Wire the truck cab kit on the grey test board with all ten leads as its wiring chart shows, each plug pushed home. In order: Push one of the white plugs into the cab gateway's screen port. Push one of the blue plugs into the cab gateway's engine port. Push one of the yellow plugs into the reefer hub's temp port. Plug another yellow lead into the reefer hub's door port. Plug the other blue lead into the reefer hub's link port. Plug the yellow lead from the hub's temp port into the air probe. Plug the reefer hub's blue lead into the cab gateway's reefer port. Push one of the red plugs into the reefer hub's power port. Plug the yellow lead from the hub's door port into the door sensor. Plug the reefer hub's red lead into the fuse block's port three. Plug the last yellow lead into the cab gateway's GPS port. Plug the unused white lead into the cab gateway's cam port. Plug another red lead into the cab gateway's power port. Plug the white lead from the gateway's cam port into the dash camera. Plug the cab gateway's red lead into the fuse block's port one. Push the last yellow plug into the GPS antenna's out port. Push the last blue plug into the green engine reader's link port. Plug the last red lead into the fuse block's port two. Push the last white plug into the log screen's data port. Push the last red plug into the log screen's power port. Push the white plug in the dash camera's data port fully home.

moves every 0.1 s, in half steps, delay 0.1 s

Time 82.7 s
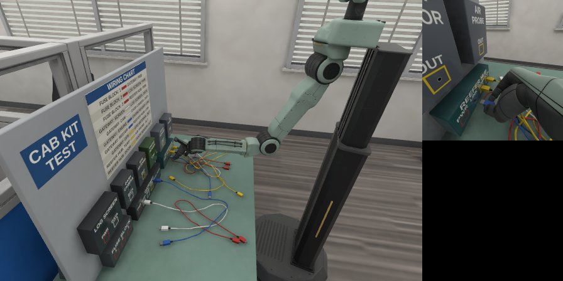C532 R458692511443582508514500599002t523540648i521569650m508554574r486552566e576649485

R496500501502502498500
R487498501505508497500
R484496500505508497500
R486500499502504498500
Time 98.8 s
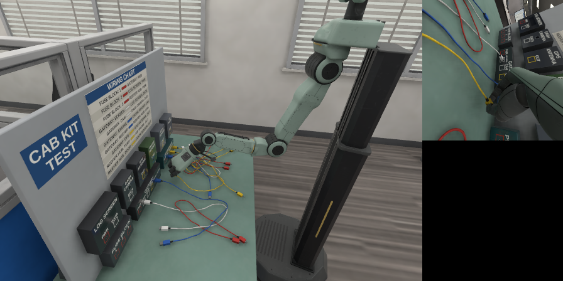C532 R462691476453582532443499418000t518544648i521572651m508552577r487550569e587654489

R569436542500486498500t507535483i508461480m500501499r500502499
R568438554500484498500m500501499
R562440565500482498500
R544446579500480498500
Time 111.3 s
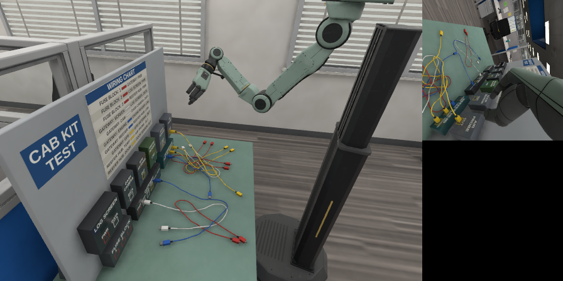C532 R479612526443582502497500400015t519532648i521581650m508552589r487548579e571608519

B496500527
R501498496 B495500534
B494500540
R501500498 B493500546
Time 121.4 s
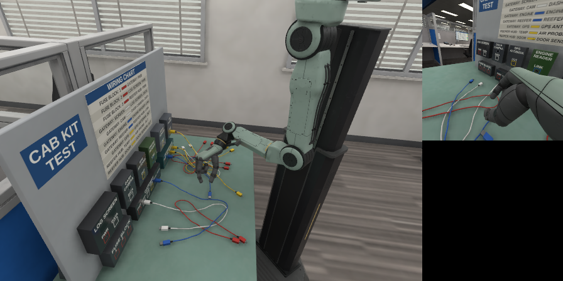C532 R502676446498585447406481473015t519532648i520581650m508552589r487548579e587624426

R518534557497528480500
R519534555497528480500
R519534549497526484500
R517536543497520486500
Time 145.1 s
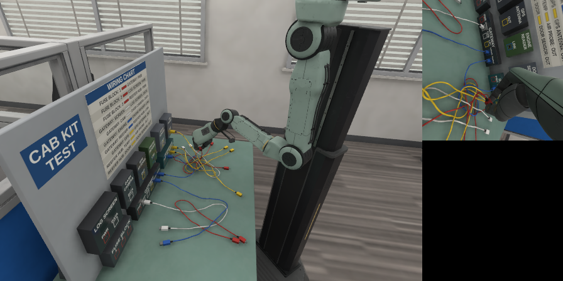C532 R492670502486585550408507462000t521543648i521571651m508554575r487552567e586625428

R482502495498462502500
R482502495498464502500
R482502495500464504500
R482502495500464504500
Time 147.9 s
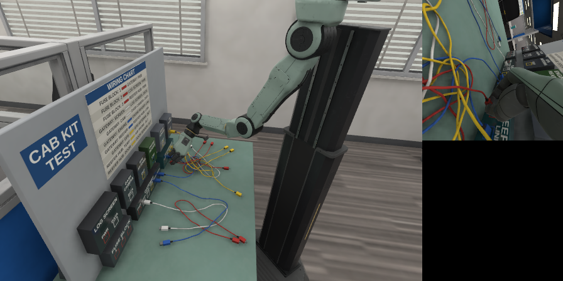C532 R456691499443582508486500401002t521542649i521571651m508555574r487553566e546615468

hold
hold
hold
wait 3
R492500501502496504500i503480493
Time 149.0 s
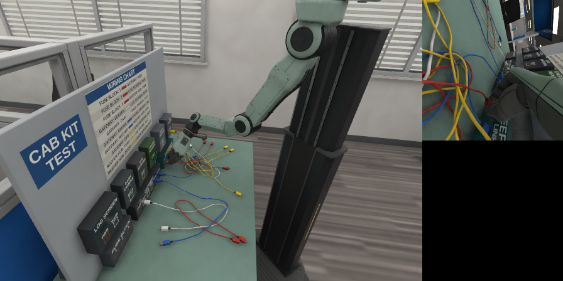C532 R454691500441580507488500401001t521541649i521570651m508554575r487552567e544614470

R490500501
R488500501
R490500501
R492500501t502521493i504478492
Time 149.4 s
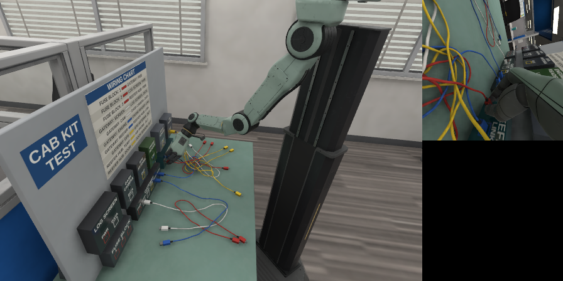C532 R451691500441580507488500401001t521541649i521570651m508554575r487552567e542613471

Rt502525491i504475490
Rt502529489i505471488
Rt503532486i506468485
Rt504536484i507464483
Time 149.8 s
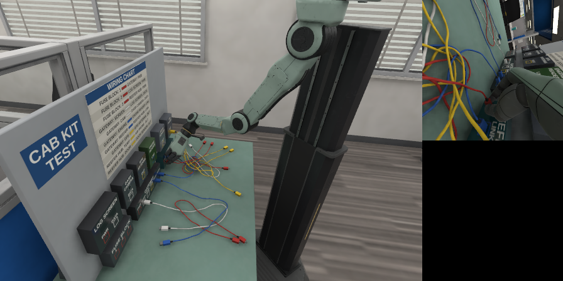C532 R450691500441580507488500401001t521542649i521570651m508554575r487552567e541612471

Rt504539482i507461480
R498502500500498500500t504538482
R492502503500492502500
R488502505500486500500
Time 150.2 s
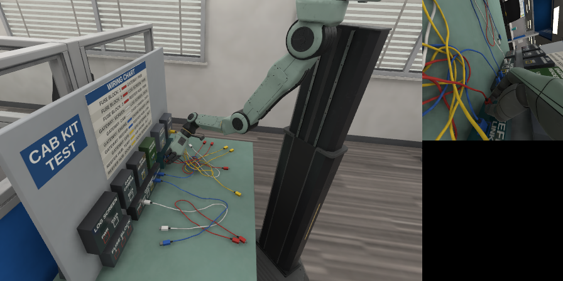C532 R450691500441580507489500401001t521542648i521570651m508554575r487552567e541612472

R484502507500484500500
R480502507500486500500
R478502505
R480502503
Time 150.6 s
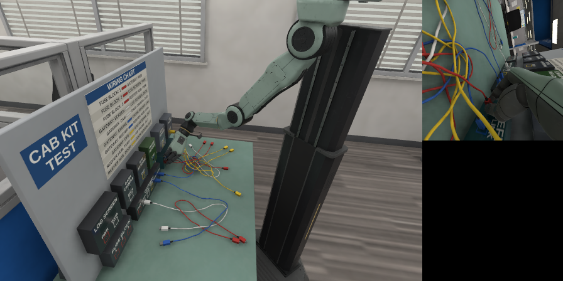C532 R449692501440580500500500400000t522543648i521570651m508554575r487552567e534606478

R482502503
hold
hold
hold
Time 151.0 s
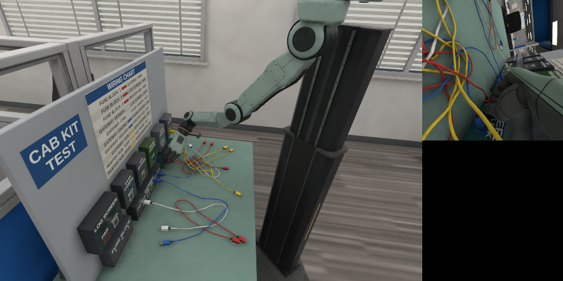C532 R448691501441581500500500400000t523543648i521571651m508554575r487552567e533605479

hold
R494502500502508502500
R504500496502516502500
R504498496500512502500
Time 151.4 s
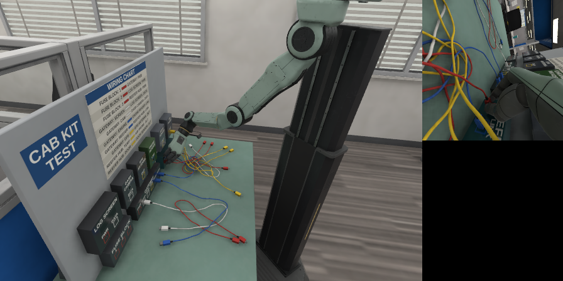C532 R448691501441580501498500400000t523543648i521571651m508554575r487552567e535607477

R504498498t503536484
Ri508462481
Rt503537483i508460480
Rt504538482
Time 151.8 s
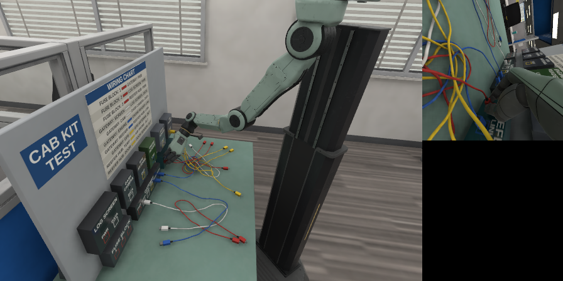C532 R449691501440580504493500400001t521542648i521570651m508554575r487552567e539610474

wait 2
Rt502524491i504475490
Rt501504499i501495499
Rt500499500i500501500
hold
Rt500500499
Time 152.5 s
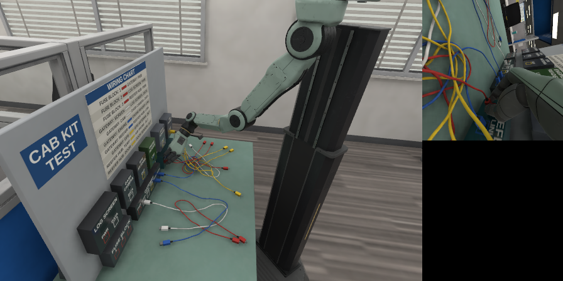C532 R449691501440580504493500400003t521541649i521572652m508554575r487552567e539610474

Rt500500499i500500499
Rt501497499i500503499
Rt499493500i499507499m500500502r500498505
Rt499491501i499509499m500499509r500498506
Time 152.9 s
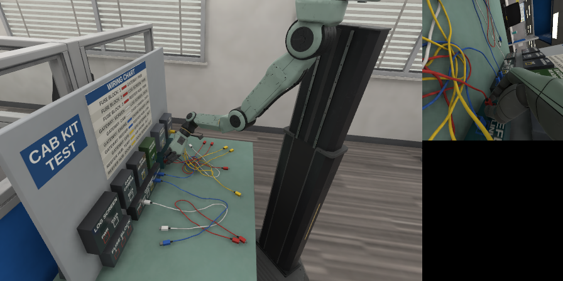C532 R449691501440580504493500400006t521538648i521574651m508554575r487552567e539610474

Rt498495501i499505500m500499506r500500508
Ri500501500m500499509r500499507
Rm500500506r500499506
R502494498t500501500m500500506
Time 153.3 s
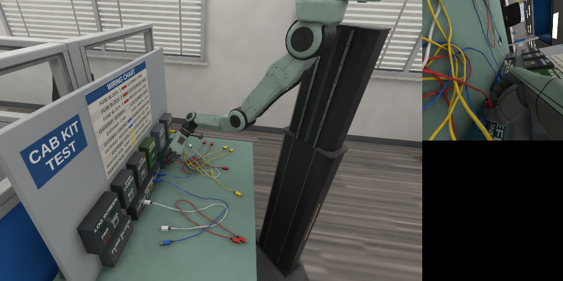C532 R449691501440580504493500400015t519532649i520581650m508552585r487549577e539610474

R510478497r500499502
R522464495m500500502
R536454494
R543454493
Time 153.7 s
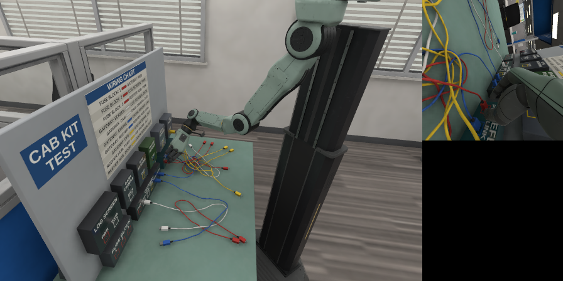C532 R453685500440580505493500400014t519533649i520580650m508552589r487548579e543613471

R539460492
R530472496
R514488499
R502498500
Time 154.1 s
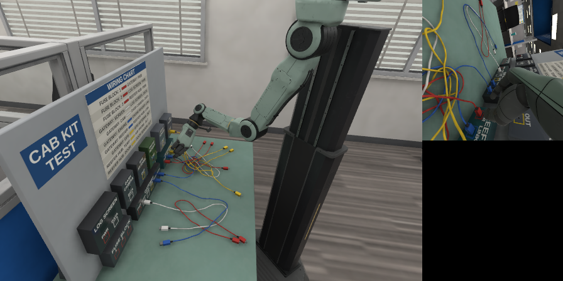C532 R460678499440580505493500400014t519533649i520580650m508552589r487548579e551618465

hold
hold
hold
R524482473t500499500i499500500
R547466447
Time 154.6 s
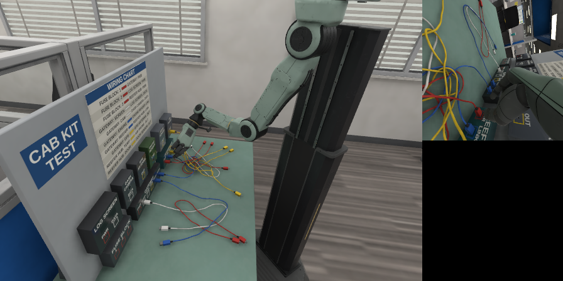C532 R460678499440580504493500400014t519533649i520580650m508552589r487548579e551618465

R556468435498504494500
R552474435493506486500
R542486442489510479500
R527500452486514473500
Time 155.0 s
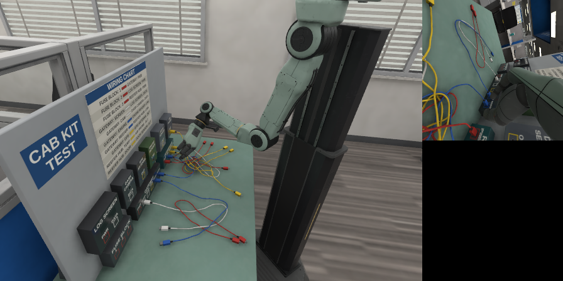C532 R472671486445583504490499400015t519532649i520581650m508552589r487548579e561623453

R521504457484514471500
R523504457486514469500
R523504457486514469500
R521504455486514471500
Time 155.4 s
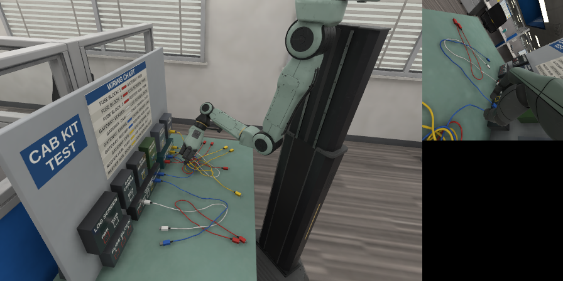C532 R478672476464593501478492403015t519532649i520581650m508552589r487548579e564624449

R521506457486514471500
R521506459486514471500
R521506459486514469500
R521506457486516469500
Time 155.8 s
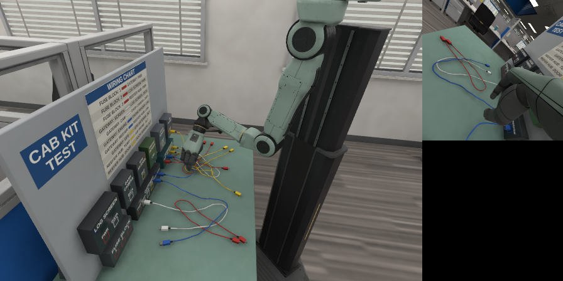C532 R484673466486599493465489407015t519532649i520581650m508552589r487548579e565624447

R523506457486516471500
R523508459488514471500
R523512459488514471500
R523514459486514469500
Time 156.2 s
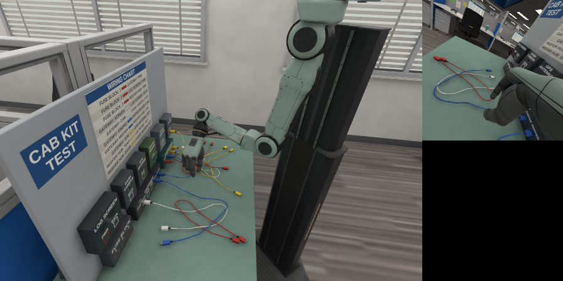C532 R490674456508598484452490413015t519532649i520581650m508552589r487548579e566624445

R522518461486514469500
R522520463488514471500
R522520465488512471500
R522520469488510473500
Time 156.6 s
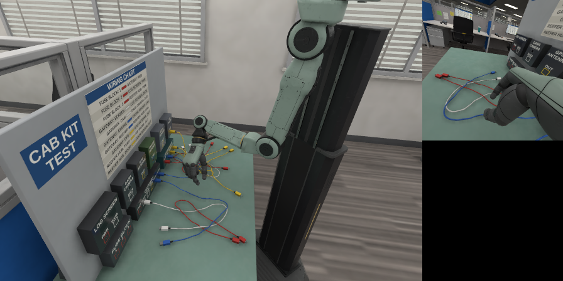C532 R496678447528592472440494420015t519532649i520581650m508552589r487548579e566624444

R518518475491508479500
R515516479493506484500
R509510487495504488500
hold
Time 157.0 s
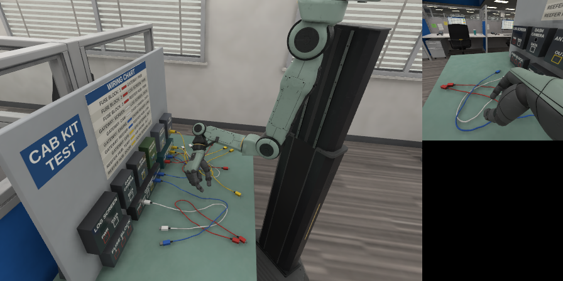C532 R501682440542583464435500424015t519532649i520581650m508552589r487548579e566624443

hold
hold
R502500500 B495500500
B484500500
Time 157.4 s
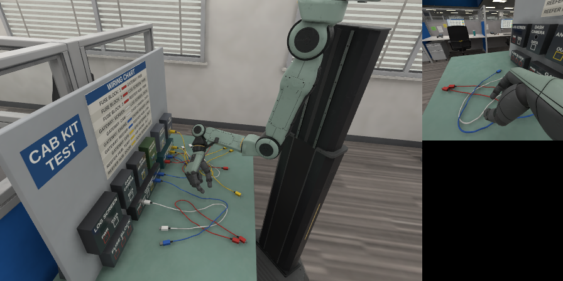C532 R501682440543582463434500425015t519532649i520581650m508552589r487548579e566624444

B471500499
R506496504 B460500499
B453500499
B451500499
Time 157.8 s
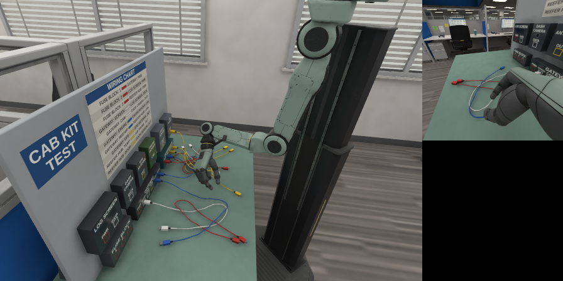C532 R513682448544582463434501425015t519532649i520581650m508552589r487548579e576624450

B453500499
B459500499
B468500499
B481500500
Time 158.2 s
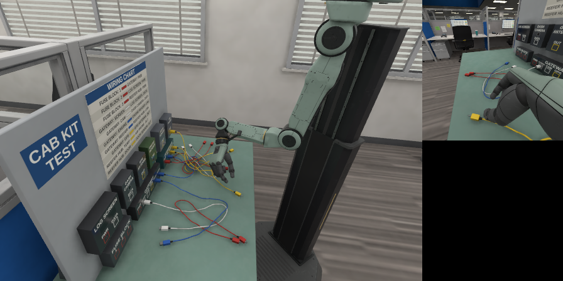C532 R530682459543582462434500425015t519532649i520581650m508552589r487548579e593624461

hold
hold
hold
hold
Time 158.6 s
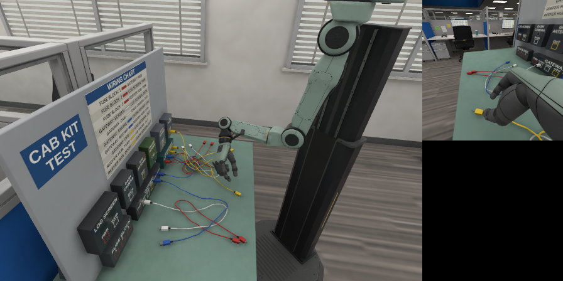C532 R532682460543582462434500425015t519532649i520581650m508552589r487548579e597624464

hold
R491522515
R478544527
R474546526
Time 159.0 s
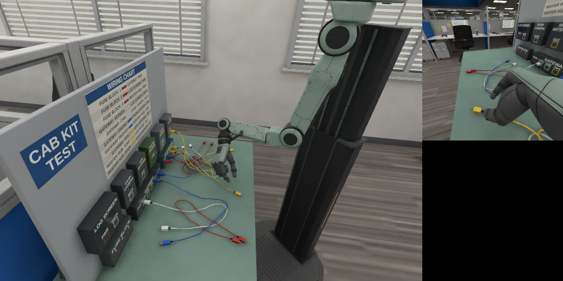C532 R531686462543582462434500425015t519532649i520581650m508552589r487548579e595624465

R479536521
R491518511500500502500
R500504504
hold
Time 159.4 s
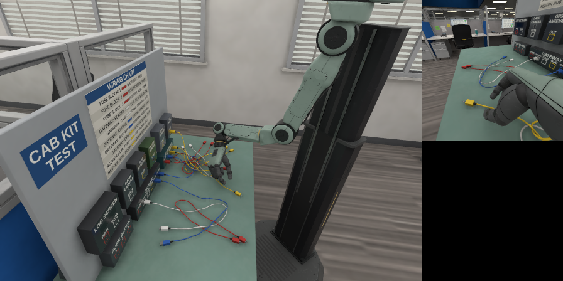C532 R527692466543581462434499425015t519532649i520581650m508552589r487548579e588623469

hold
hold
hold
hold
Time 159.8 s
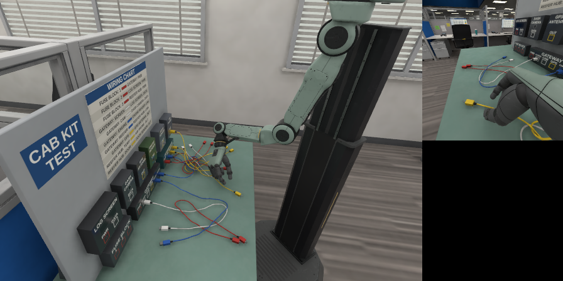C532 R527692466543582462434500425015t519532649i520581650m508552589r487548579e589623469

hold
R528500472500494500500
R553502445500490500500
R558506439500490500500
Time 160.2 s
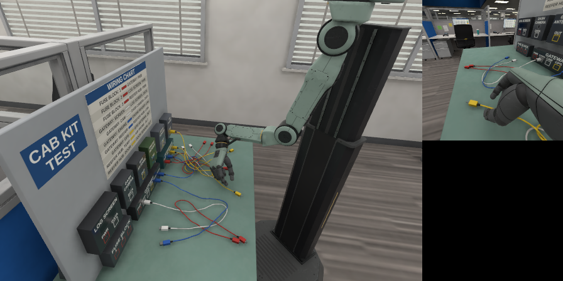C532 R531692462544582463436500423015t519532649i520581650m508552589r487548579e591623468

R547510451500492500500
R530524472
R511536491498498500500
R500534498
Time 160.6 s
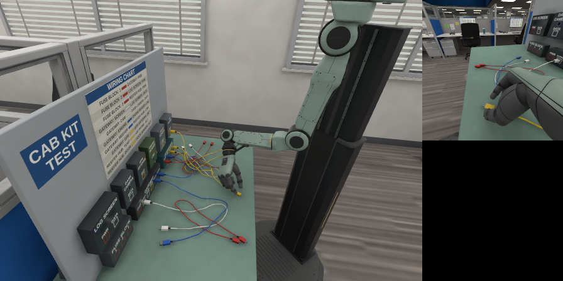C532 R540696453546582466440500420015t519532649i520581650m508552589r487548579e600625461

R498526500500500500500
hold
R502504500
hold
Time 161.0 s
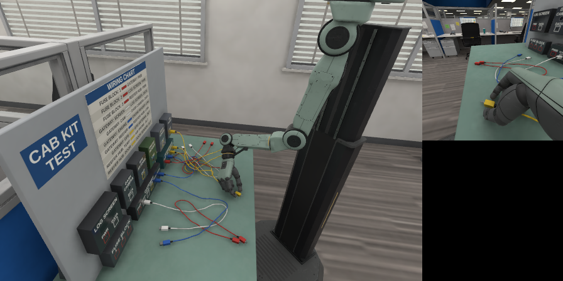C532 R540700453546582466440500420015t521532649i520581650m508552589r487548579e598625462

Rt498499500
hold
hold
Rt498503500i500495500
Rt499505500i501494500
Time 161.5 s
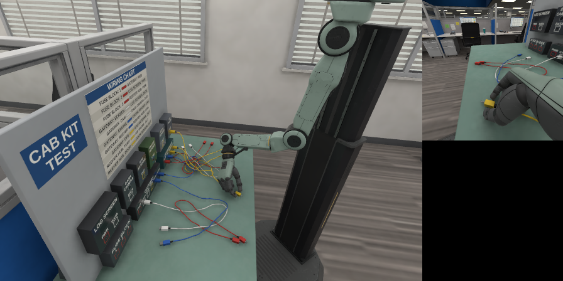C532 R540700453546582466441500420015t521532649i520581650m508552589r487548579e598625462

Ri501493500
Rt499505500i501494500
Rt498506500i500494500
Ri501494500
